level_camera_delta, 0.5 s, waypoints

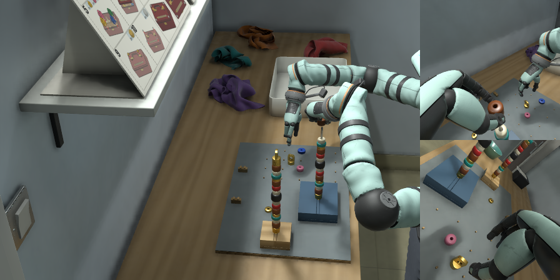R 203 1065 1656, 0 100 0, -46 0 -89, 28, tips 13 11 104, 13 67 105, 5 36 63. L 253 872 1436, 25 82 52, 90 0 -43, 8, tips 13 -26 104, 13 -55 105, 6 -38 53. Base. Camera 1176, -3 54 84, 100 5 0

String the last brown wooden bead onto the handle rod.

R500500500500500500501t500500500i500499500m500500499 L503519499500500500492t501490497i501510497m500500500 B500500500
